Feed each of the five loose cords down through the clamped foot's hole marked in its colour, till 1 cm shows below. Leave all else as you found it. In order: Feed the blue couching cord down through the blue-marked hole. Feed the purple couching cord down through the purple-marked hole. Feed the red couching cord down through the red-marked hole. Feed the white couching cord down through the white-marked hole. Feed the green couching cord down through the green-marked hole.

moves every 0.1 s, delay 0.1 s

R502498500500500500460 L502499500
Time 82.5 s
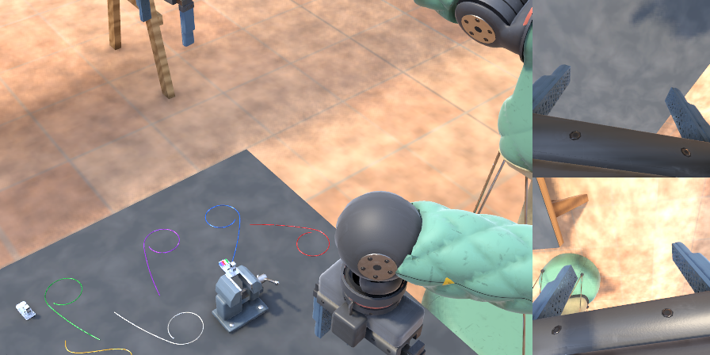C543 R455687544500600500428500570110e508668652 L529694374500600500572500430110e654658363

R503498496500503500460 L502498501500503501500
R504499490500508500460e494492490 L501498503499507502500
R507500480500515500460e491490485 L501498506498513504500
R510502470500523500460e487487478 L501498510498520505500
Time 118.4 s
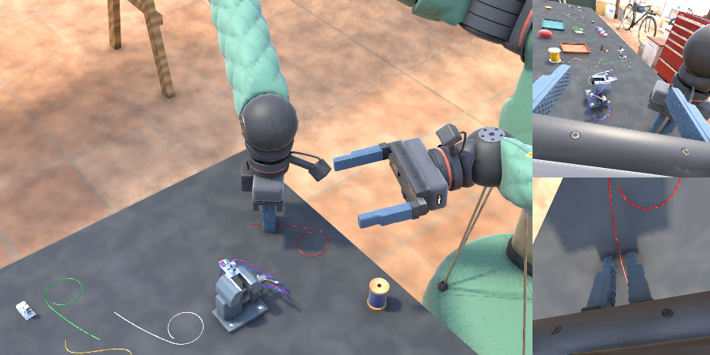C543 R502736469501600498495498400004e485656593 L529690441403511478478500598110e663665359

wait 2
R501497500
R501494500501500500500
R501489500502500500500
R501485500
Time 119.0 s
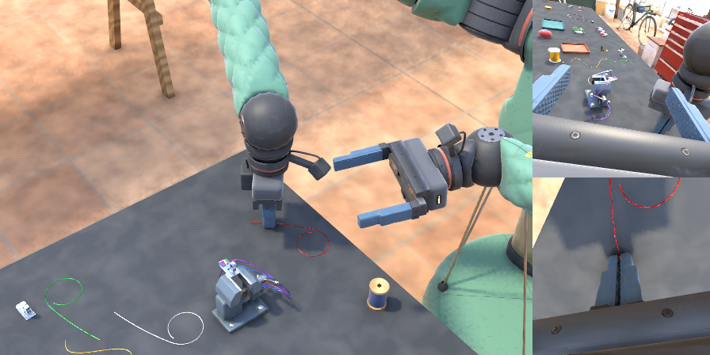C543 R502735469501600499495499400002e485655593 L529690441403511478478500598110e663665359

R502486500
hold
hold
hold
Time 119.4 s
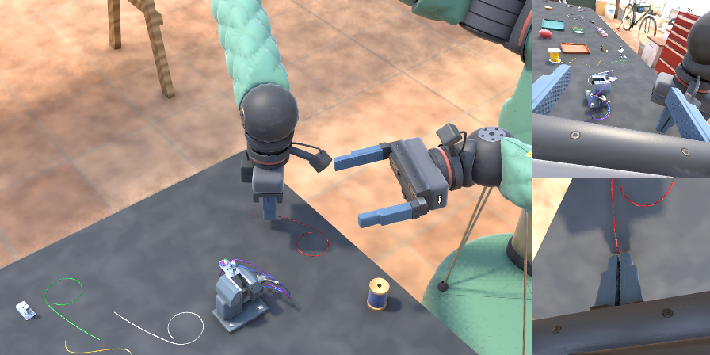C543 R502731469501600500495500400002e485654593 L529689441403511478478500598110e663665359

R501498500
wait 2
R501491500e501494495
R501481500500501500500e502492497
R502469496499504500500e502491496
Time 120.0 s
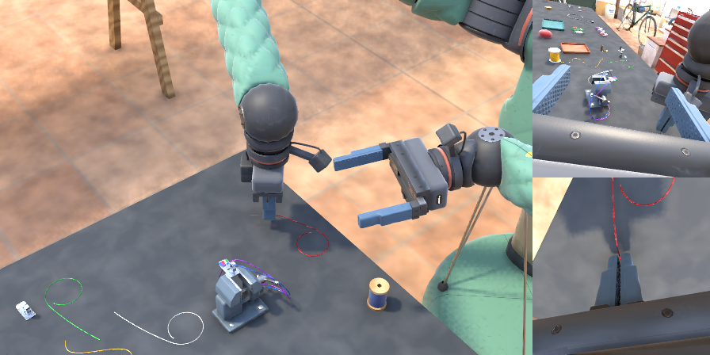C543 R502730469501600500495500400002e485653593 L529690441403511478478500598110e663665359

R502461491497507498500e502490495
R502458479493511494500e501492492
R503460467489516489500e499497490
R503473462485518483500e496509493
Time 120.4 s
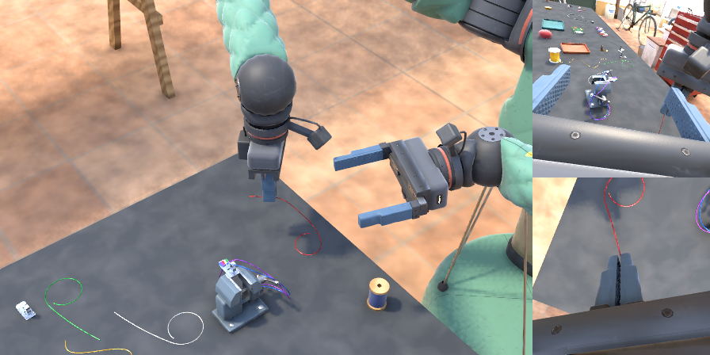C543 R502715464505600494484495401002e487648593 L529689441403511478478500598110e663665359

R502484462481518480500e494520500 L500499500
R500490467480516478500e493528505 L494503499
R500490470480514476500e493532506 L487507498
R499491472480512475500e494533507 L478514495
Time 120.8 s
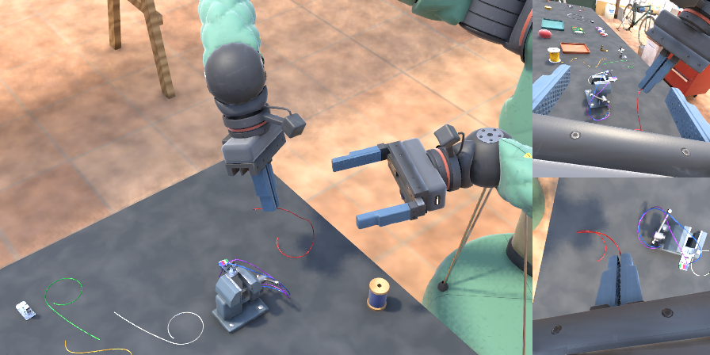C543 R502706447530588462453479414002e485657595 L527691441403511478478500598110e660666359

R497491474479510474500 L469520492
R492491477479508474500 L461524490
R486492481479506475500 L457527490
R478496486479504477500 L459525491
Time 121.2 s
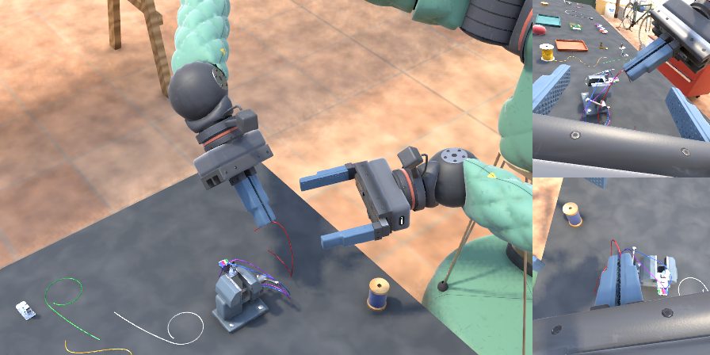C543 R501703437549561438435478427002e483669597 L514699438403511478478500598110e654673361

R473501491480502481500 L467521492
R477505495483501485500 L476515494e481513508
R486507497487501490500 L486508496
R493508499491501494500 L494502499
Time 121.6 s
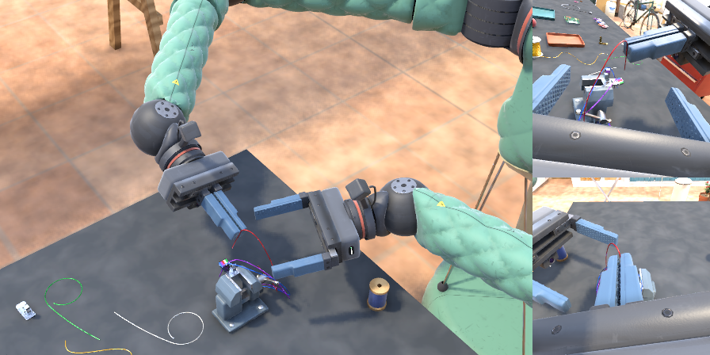C543 R490703432560526424426479435002e482687598 L498709434403512478478500598110e644680364

R498509500496500497500
R500505500498500499500
hold
hold
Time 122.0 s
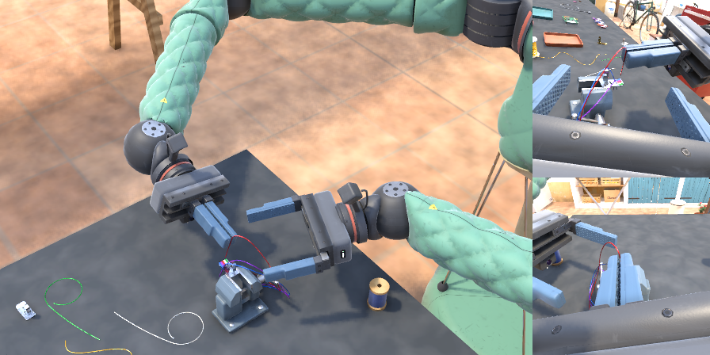C543 R488707432560516422425479438002e482694599 L497710434403511478478500598110e643680364

hold
hold
R501502498
R502505496
R502505497
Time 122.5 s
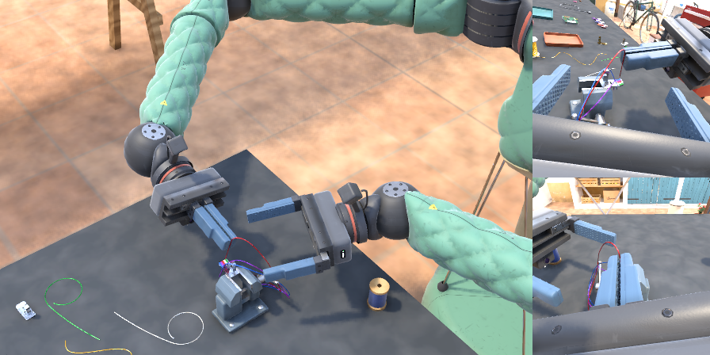C543 R487708431560515422425478438002e482694598 L497710434403511478478500598110e643680364

R502503499
hold
hold
hold
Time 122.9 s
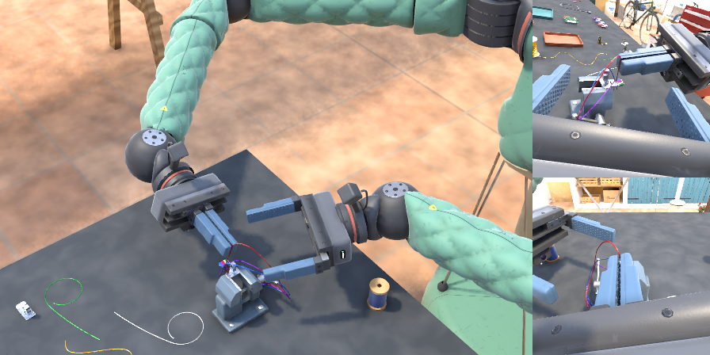C543 R488710431560515422425478438002e482695598 L496710434403511478478500598110e643680364

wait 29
R501501500
R501504501
R501503501
hold
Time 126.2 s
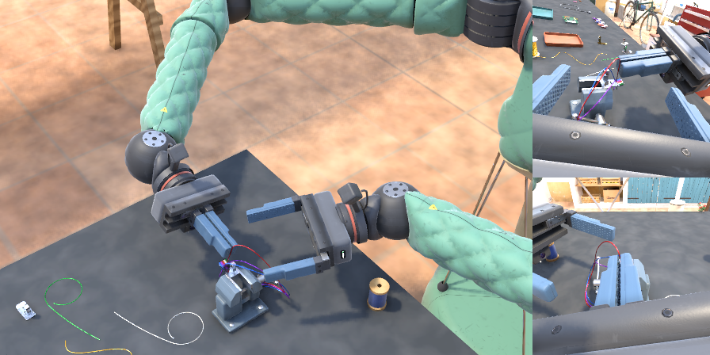C543 R488711431560515422425478438002e482696598 L497710434403511478478500598110e643680364

hold
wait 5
R500502499
R499506499
R499506500
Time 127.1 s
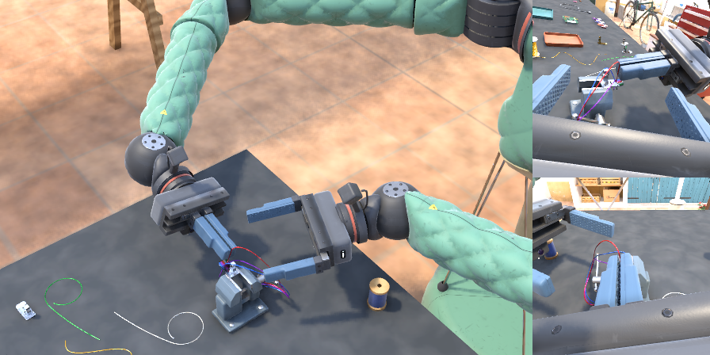C543 R487713431560515422425478438002e482697597 L497710434403511478478500598110e643680364

R500503500
R501500500
R501499500
hold
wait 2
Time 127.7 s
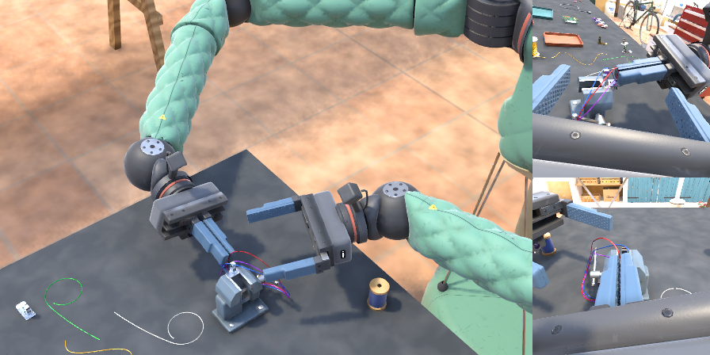C543 R487714431560515422425478438002e482698597 L496710434403511478478500598110e643680364

hold
hold
hold
R501498500500500500512
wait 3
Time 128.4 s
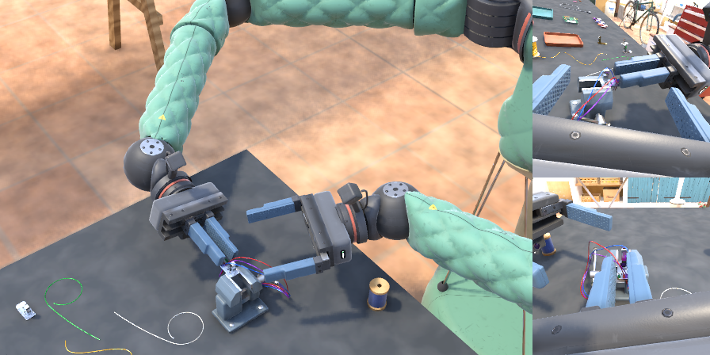C543 R487714431560515422425478438014e482698597 L497710434403511478478500598110e643680364

R501498502
R496496507
R491492512502500501500
R486487510507500506500
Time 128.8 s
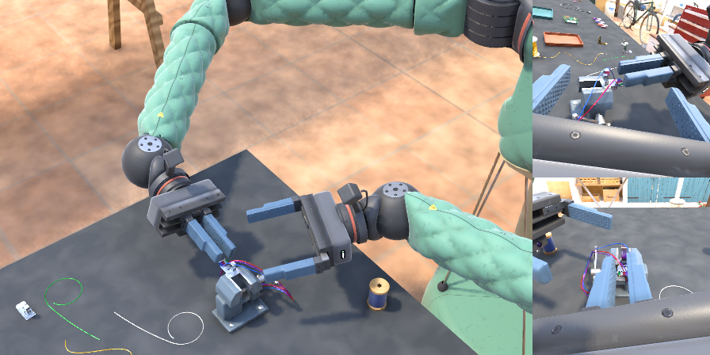C543 R485714433560516422425479438014e482697598 L496710434403511478478500598110e643680364

R483483504513500512486
R483480496520499517500e495466476
R482479490525499521500e494469463
R480486487527499523500e495465453
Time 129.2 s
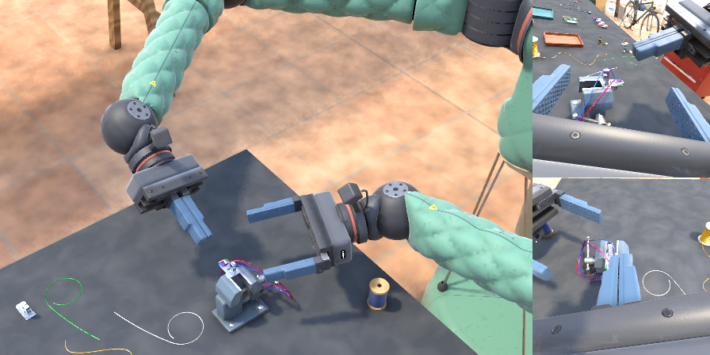C543 R477707433555544429430479432000e481686596 L497710434403511478478500598110e643680364

R476493486527499523500
R475498486527498523500
R474502486528498524500
R473503485528498524500
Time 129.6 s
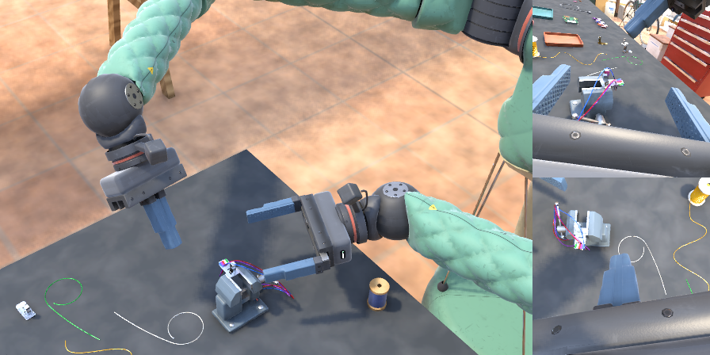C543 R466705427534583456438486423000e481669577 L496710434403511478478500598110e643680364

R473507486527498522500
R474522485524497519500
R476538485518497515514
R482544488511498510500e506512454 L501499500
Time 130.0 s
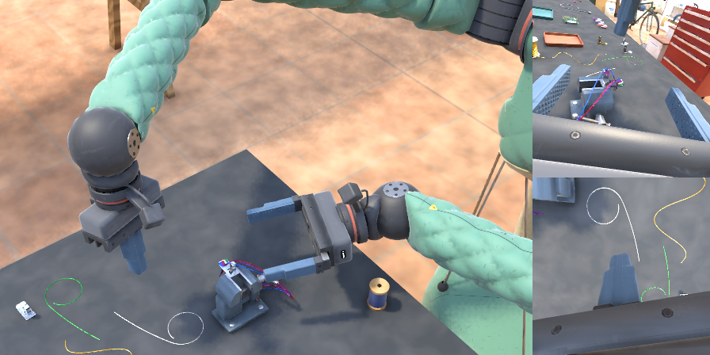C543 R454712421508599491443497418000e485655551 L497710434403511478478500598110e643680364

R490542493506499506500e503516468
R497531497503499503500e501517478
R501519499e501513485
R502509500e501510490
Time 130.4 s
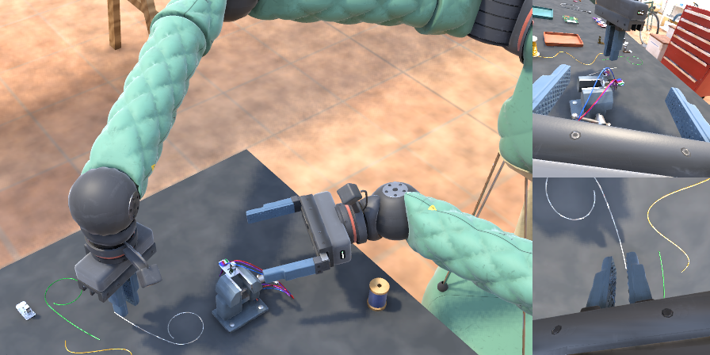C543 R449729418500600500445500417014e486659540 L497710434403511478478500598110e643680364

hold
hold
hold
R501505499499500500500
R501511499499500501500
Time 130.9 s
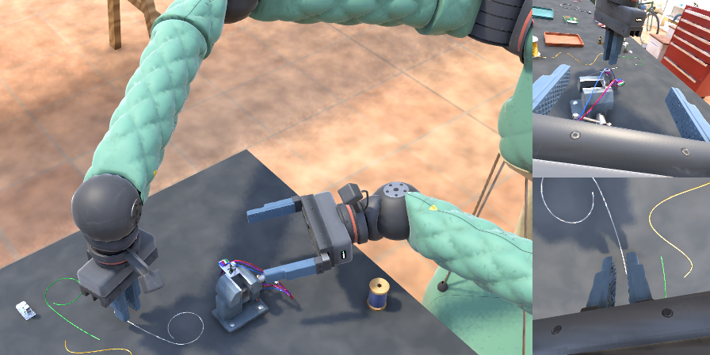C543 R449730418500600500445500417014e486660540 L497710434403511478478500598110e643680364

R500512499499500501500
R501510499
R501506501
R502503501
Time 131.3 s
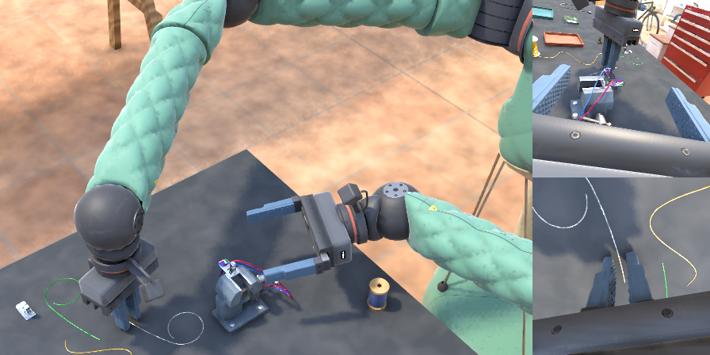C543 R449735417500600498445498417014e485662540 L497710434403511478478500598110e643680364

hold
R502499501
hold
hold
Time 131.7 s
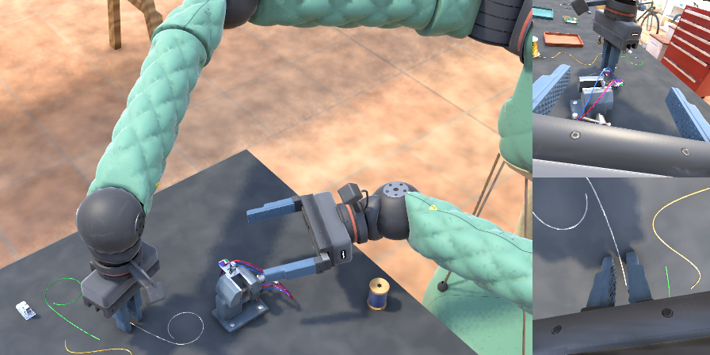C543 R449736418499600498445498417014e485663540 L497710434403511478478500598110e643680364

R502499500500500500492
hold
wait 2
R501498500
R501495501
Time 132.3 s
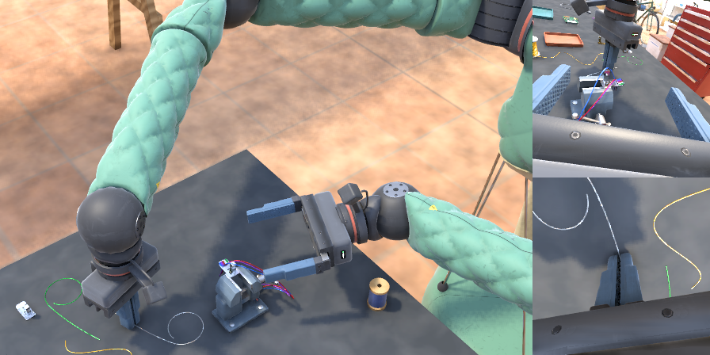C543 R449736418500600498445498417002e485663540 L497710434403511478478500598110e643680364

R501491501501500499500
R502486501
R502484500501500500500
R501489500
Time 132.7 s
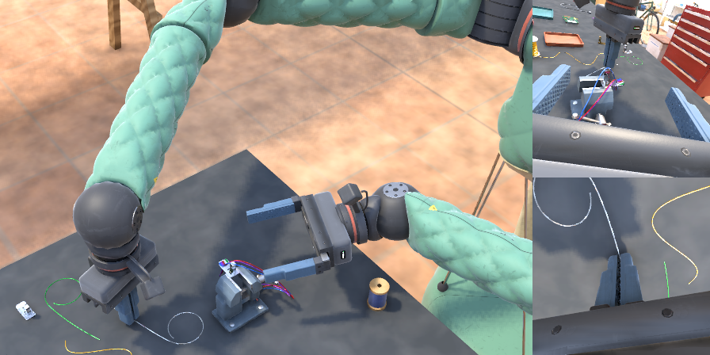C543 R449732418500600499445500417002e485661540 L497710434403511478478500598110e643680364

R501495500
hold
hold
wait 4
Re505492487
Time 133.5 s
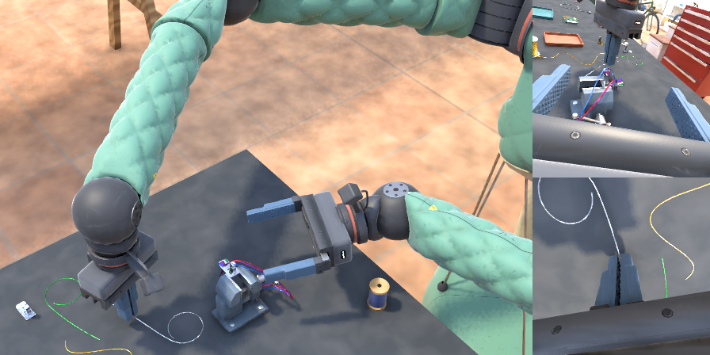C543 R449731418500600500445500417002e486661540 L497710434403511478478500598110e643680364

R502498500e508482484
Re510478482
Re511479481
Re512480480
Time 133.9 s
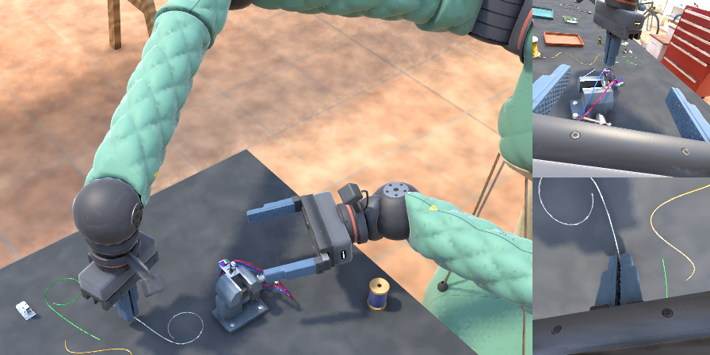C543 R449731418500600500445500417002e489649537 L497710434403511478478500598110e643680364

Re513481479
Re514481478
Re514483476
Re514486476
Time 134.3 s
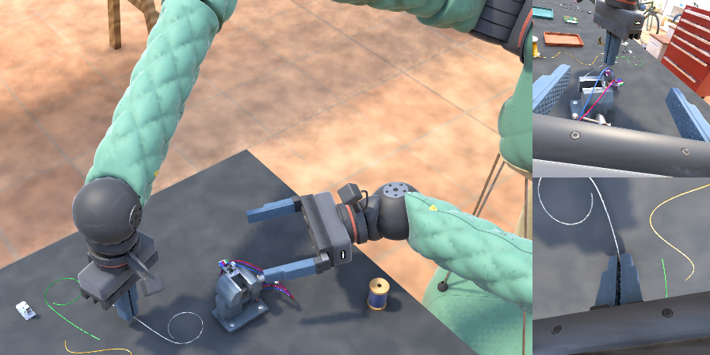C543 R449731418500600500445500417002e494639533 L497710434403511478478500598110e643680364

Re516486474
Re512493478
hold
hold
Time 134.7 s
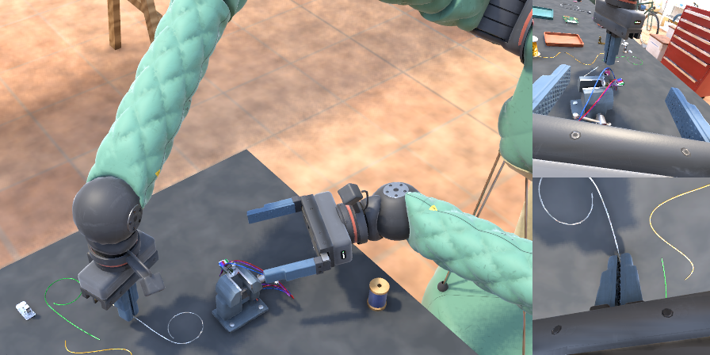C543 R449731418500600500445500417002e500630527 L497710434403511478478500598110e643680364

R500497501
R501490501e496511495
R503480500500501500500e492514502
R507467500499502499500e488517511
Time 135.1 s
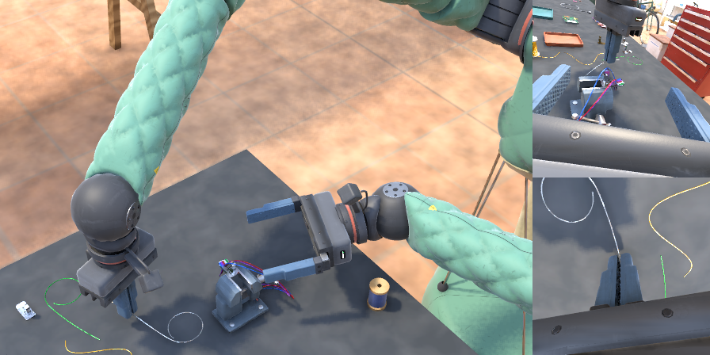C543 R449728418500600500445500417002e500630527 L496710434403511478478500598110e643680364

R514459501497504497500e486518518
R527458501491506492500e481523532
R538462500485508487500e477530541
R541473500479509482500e476536545
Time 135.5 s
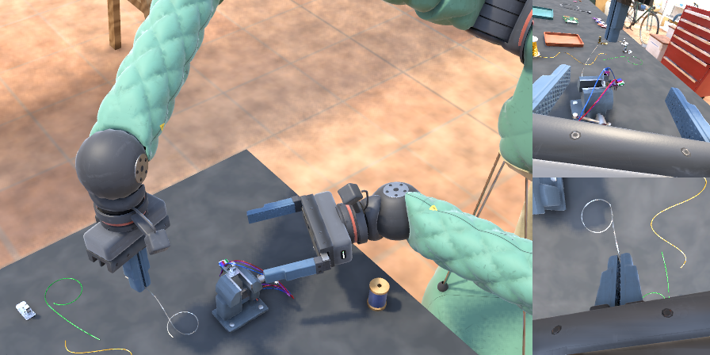C543 R460710418511599486437496422002e492636546 L497710434403511478478500598110e643680364

R540483499475508477500e478540546
R535489500474507475500e481543543
R531489501474506475500
R528488504474505474500
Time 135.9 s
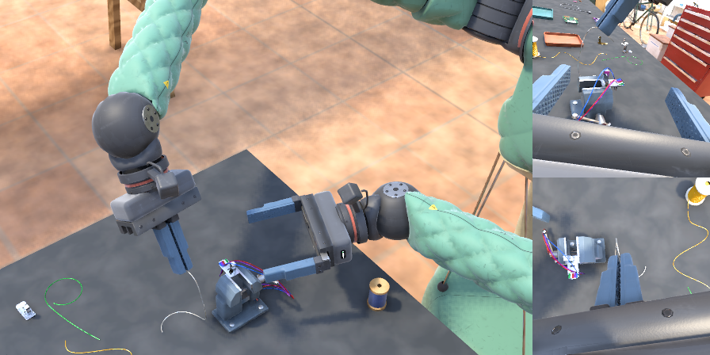C543 R473705418535582454428492431002e485647564 L497710434403511478478500598110e643680364

R524489509474504474500
R522494518475502476500
R520499526477501480500
R516504525480501484500
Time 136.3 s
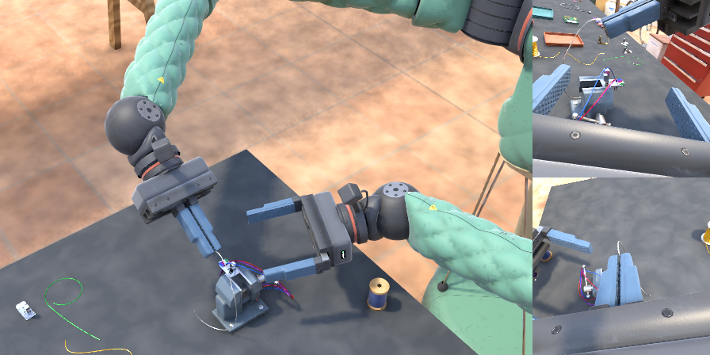C543 R484702425556539427422495437002e481675589 L497710434403511478478500598110e643680364

R512507519485500487500
R507509510490500492500
R503510503495500496500
R502506501
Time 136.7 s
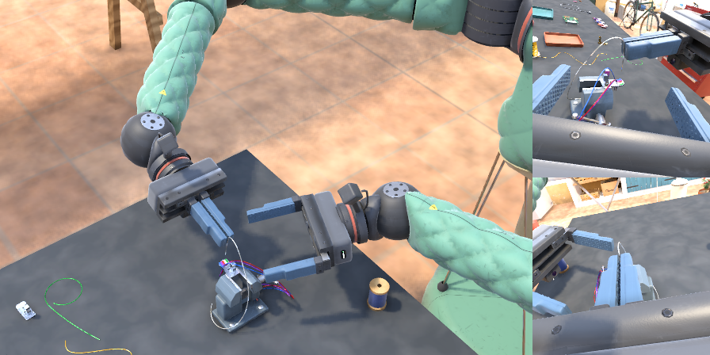C543 R487706431559520422421495439002e482687597 L497710434403511478478500598110e643680364

R503501500
hold
hold
hold
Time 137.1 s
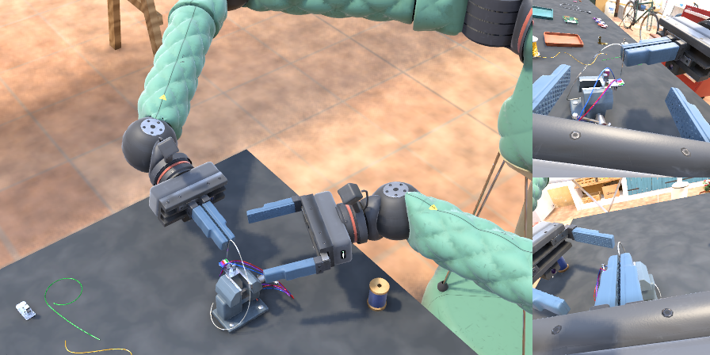C543 R487707431560520422421495439002e482688598 L497710434403511478478500598110e643680364

hold
R501499499
hold
hold
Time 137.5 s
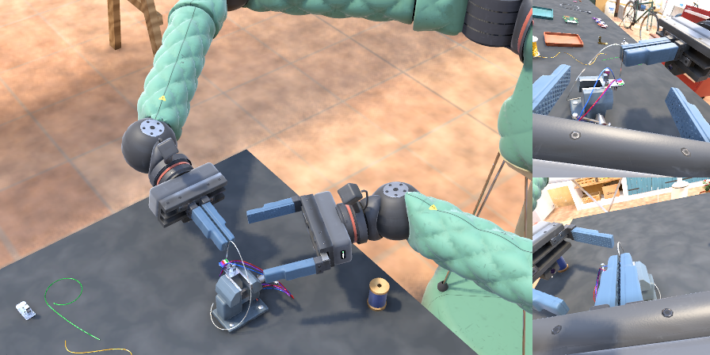C543 R487707431560520422421495439002e482688597 L497710434403511478478500598110e643680364

R502499500499500500500
hold
R501498500500500500500
hold
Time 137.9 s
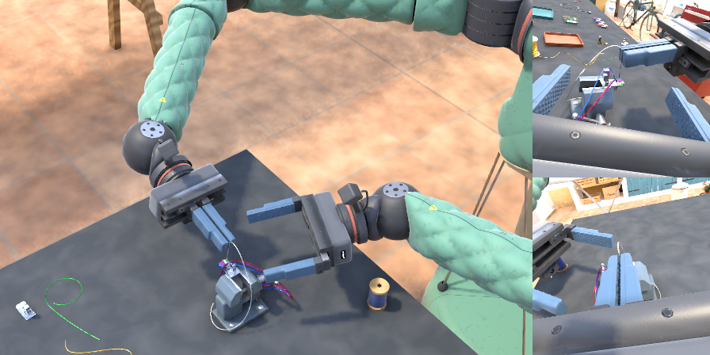C543 R487707431560519422421495439002e482689597 L497710434403511478478500598110e643680364

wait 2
R502499500
R502502500
R502505500
R502504500
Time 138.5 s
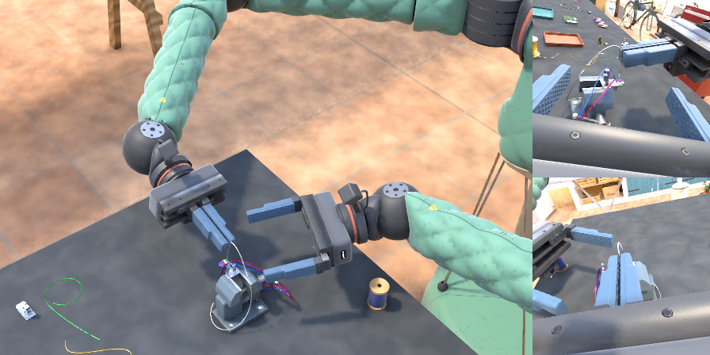C543 R487708431560519422421495439002e482689597 L497710434403511478478500598110e643680364

R502502500
hold
hold
hold
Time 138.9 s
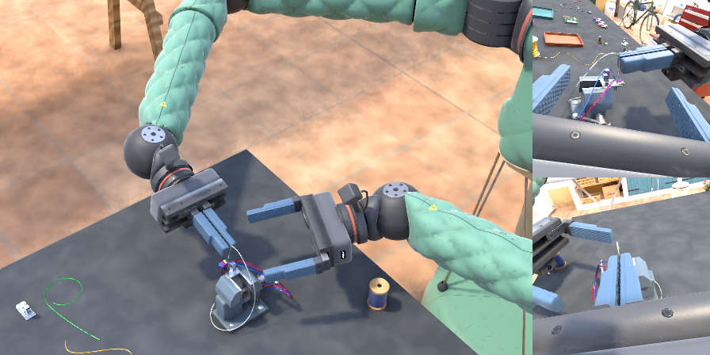C543 R487709431560519422421495439002e482690597 L497710434403511478478500598110e643680364

hold
hold
hold
R501498501
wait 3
R502498499
hold
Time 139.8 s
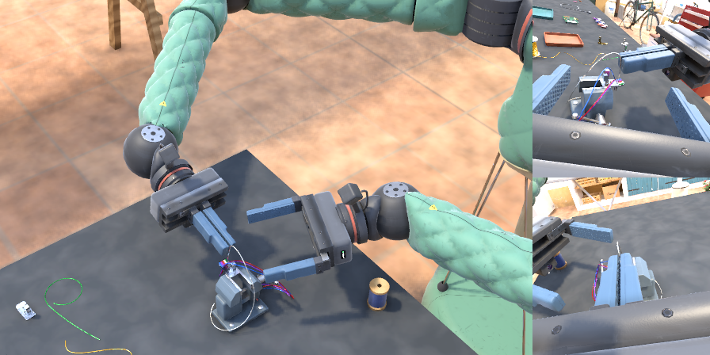C543 R487709431560519422421495439002e482690597 L497710434403511478478500598110e643680364

hold
hold
R501502501
R500505501
hold
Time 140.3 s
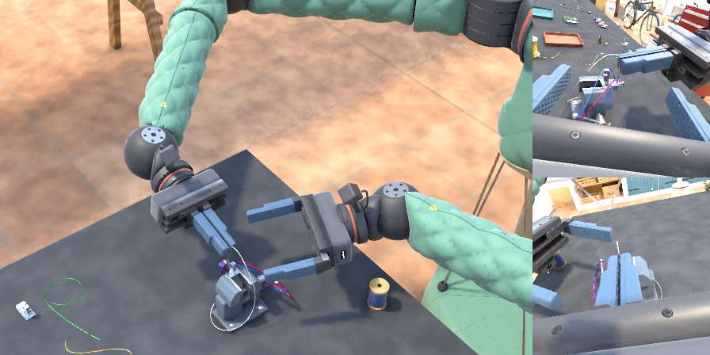C543 R487710431560519422421495439002e482690597 L497710434403511478478500598110e643680364

hold
hold
hold
hold
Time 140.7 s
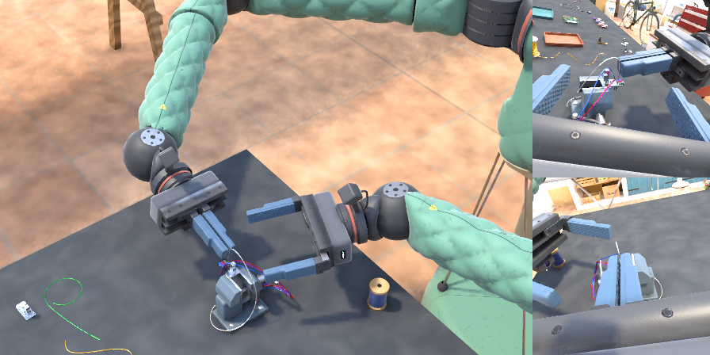C543 R487711431560519422421495439002e482690597 L497710434403511478478500598110e643680364

hold
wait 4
R501503500
R501507500
R501507501
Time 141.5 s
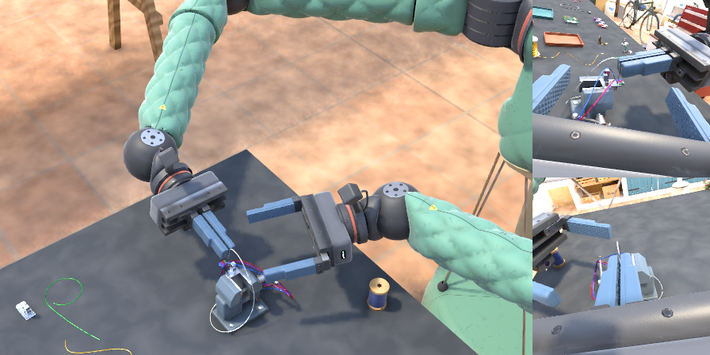C543 R487712431560519422421495439002e482691597 L497710434403511478478500598110e643680364

R501504501e499501495
R501501500e499502494
Re499504494
hold
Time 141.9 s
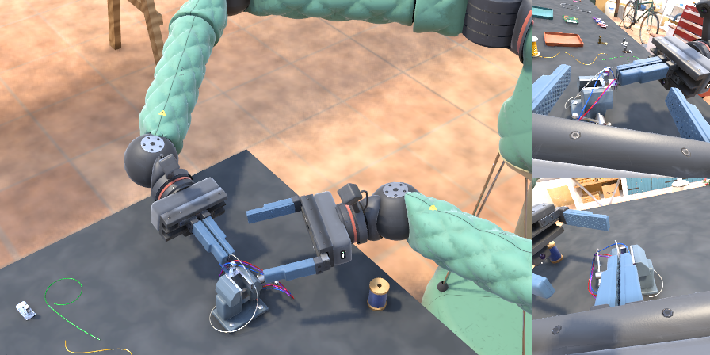C543 R487714431560519422421495439002e482691597 L497710434403511478478500598110e643680364

hold
hold
hold
R501498500500500500512 L507495502
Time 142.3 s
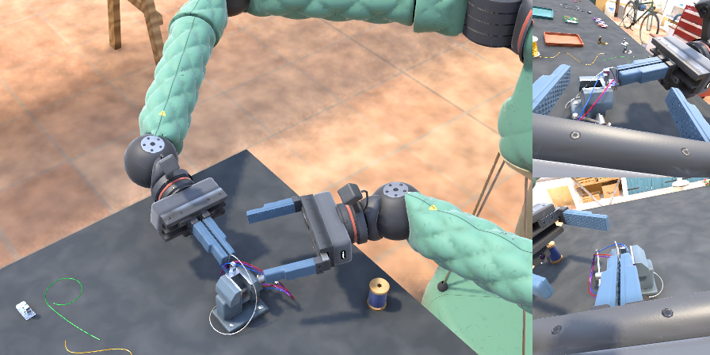C543 R487715431560519422421495439002e482691597 L497710434403511478478500598110e643680364

R500498501 L513490503
R497496507 L520486504
R492494512500500502500 L523484505
R487491512499498509500 L520486505
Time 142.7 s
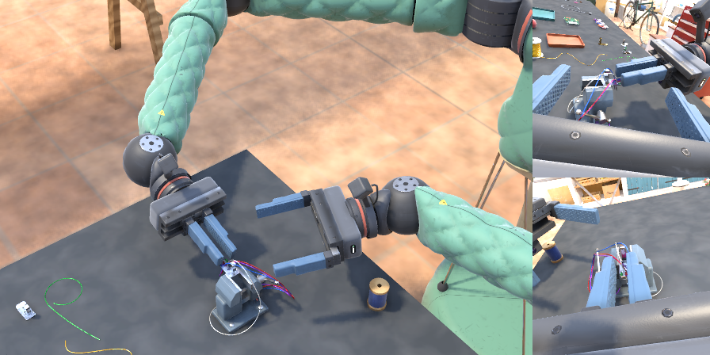C543 R485714433560519422421495439014e482691599 L503706435403511478478500598110e648677363

R485489508498496517486 L514489503
R485488501497493524500 L507494501
R486487495496491530500
R486487492496489532500
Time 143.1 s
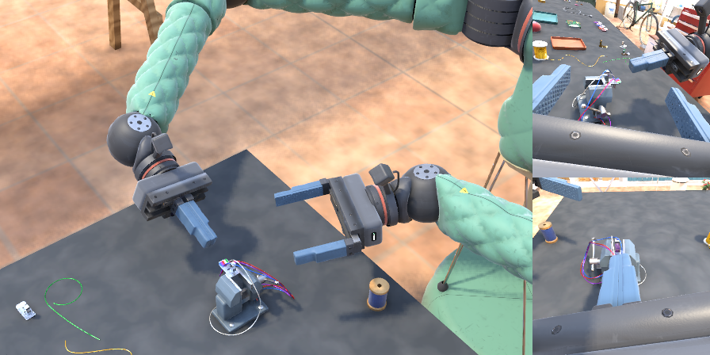C543 R478710435558533426431471433000e482685597 L507703436403511478478500598110e650676362

R487486493497487533500e496480473 L502498501
R486486494498485532500e497480473 L502498501
R487488494498484530500e497482470
R486492493497482529500
